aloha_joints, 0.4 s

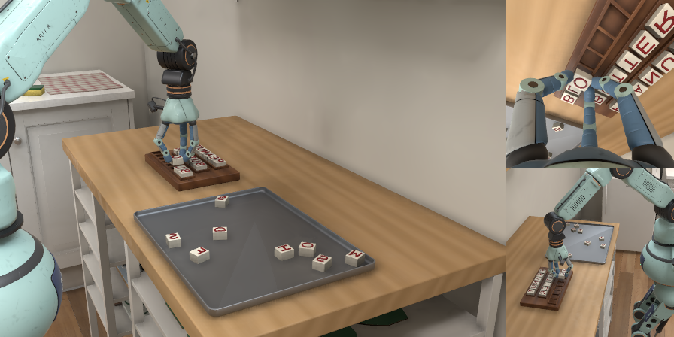R joints -35 41 86 -4 49 36, 462 325 941, -1 0 -100, 100 1 -1, 22, tips 0 -35 147, 9 5 147, -9 5 147. Torso joints 310. Base. Camera 1 -952 1377, 43 84 -33, 89 -46 -1
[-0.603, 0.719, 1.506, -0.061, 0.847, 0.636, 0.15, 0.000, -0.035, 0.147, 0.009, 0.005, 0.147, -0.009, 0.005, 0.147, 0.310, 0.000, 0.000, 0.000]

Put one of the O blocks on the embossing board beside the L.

[-0.601, 0.744, 1.507, -0.062, 0.821, 0.644, 0.05, 0.000, -0.028, 0.145, 0.007, 0.001, 0.145, -0.007, 0.001, 0.145, 0.310, 0.000, 0.000, 0.000]
